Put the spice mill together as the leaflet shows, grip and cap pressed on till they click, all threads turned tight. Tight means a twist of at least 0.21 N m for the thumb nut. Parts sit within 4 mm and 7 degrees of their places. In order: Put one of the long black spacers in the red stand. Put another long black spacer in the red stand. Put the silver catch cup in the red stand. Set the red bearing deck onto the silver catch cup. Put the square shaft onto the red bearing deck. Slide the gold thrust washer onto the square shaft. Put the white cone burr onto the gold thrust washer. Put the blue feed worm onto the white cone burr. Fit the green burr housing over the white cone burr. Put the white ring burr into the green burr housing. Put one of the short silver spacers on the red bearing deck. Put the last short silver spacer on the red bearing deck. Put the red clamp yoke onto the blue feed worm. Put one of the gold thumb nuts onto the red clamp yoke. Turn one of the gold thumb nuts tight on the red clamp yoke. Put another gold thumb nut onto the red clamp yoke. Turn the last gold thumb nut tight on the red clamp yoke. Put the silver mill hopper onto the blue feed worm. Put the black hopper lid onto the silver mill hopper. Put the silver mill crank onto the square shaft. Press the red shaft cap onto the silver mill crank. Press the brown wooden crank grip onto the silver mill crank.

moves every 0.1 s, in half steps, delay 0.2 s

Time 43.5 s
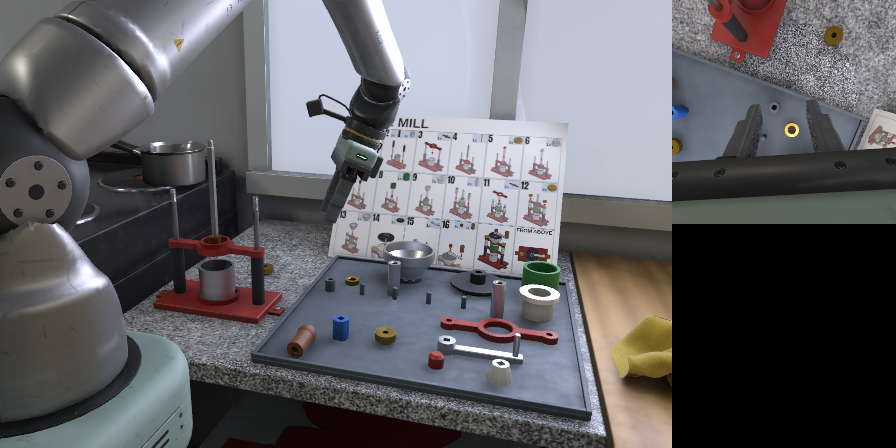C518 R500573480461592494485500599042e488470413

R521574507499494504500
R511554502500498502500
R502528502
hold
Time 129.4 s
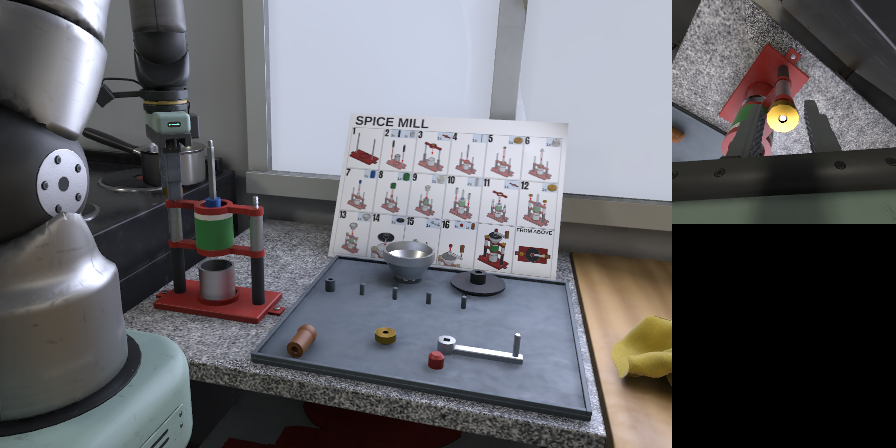C518 R438561471500600500447500585038e452445402

R500500500500394500500e537510502
R500500500500394500500
R502500500500394500500
R500500500500394500500
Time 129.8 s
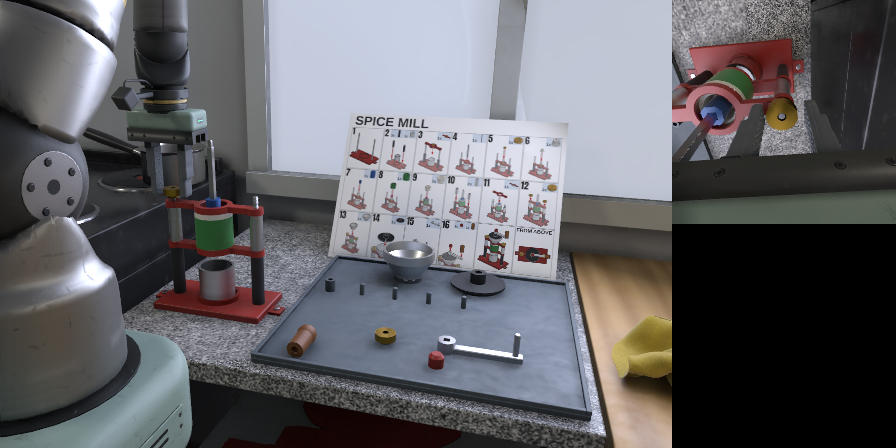C518 R438560471500600500402500519038e459446402

R500500500500394500500
R500500500502394500500e541516504
R500500500502394500500
R502500500500394500500
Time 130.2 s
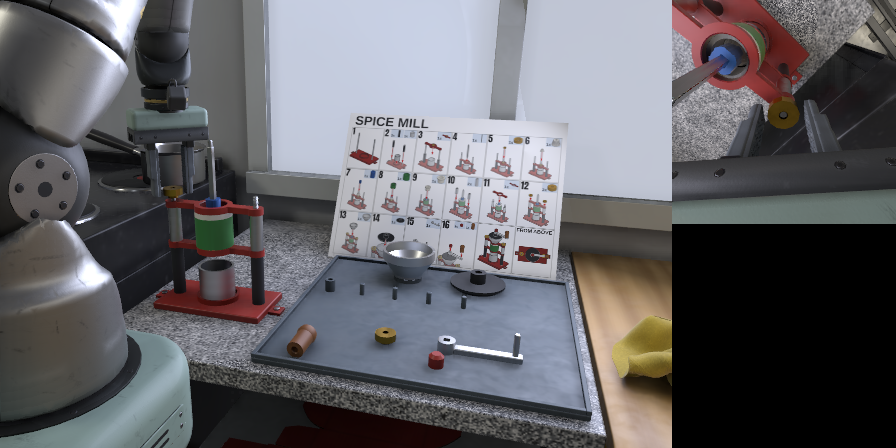C518 R438560471500600500426500433038e469450403

R500500500500394500500
R500500500500394500500
R500500500502394500500e545528505
R500500500502394500500
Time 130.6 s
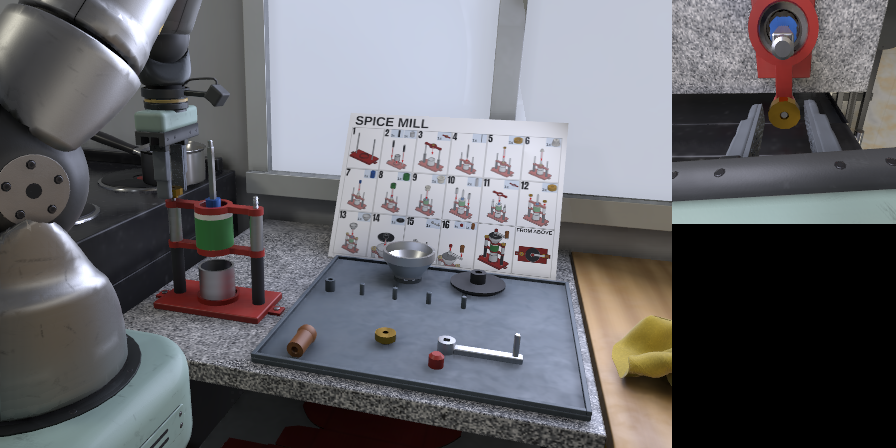C518 R438560471500600500499500400038e477454404

R502500500500394500500
R500500500500394500500
R500500500500394500500
R500500500500398500500e540538508
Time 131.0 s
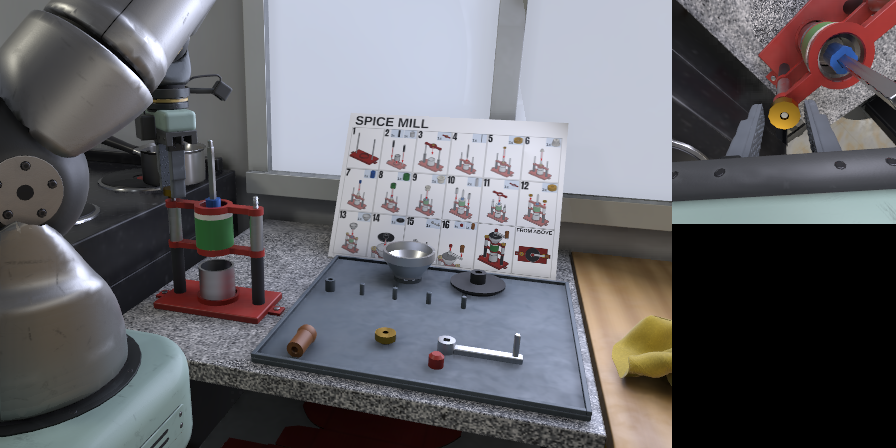C518 R438560471500600500565500424038e485460405

R500500500500432500500
R500500500500474500500
hold
hold
